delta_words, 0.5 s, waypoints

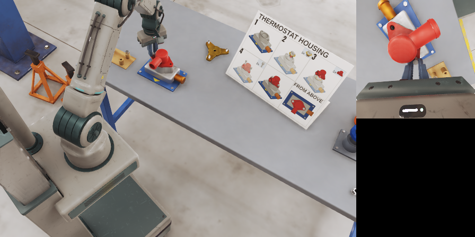R -83 1034 1001, 0 100 0, -87 0 -50, 12. Base. Camera 1144, 2 84 54, 100 -2 0

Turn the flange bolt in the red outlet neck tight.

R left 2 near 3 ccw 51 open 10 B500500500
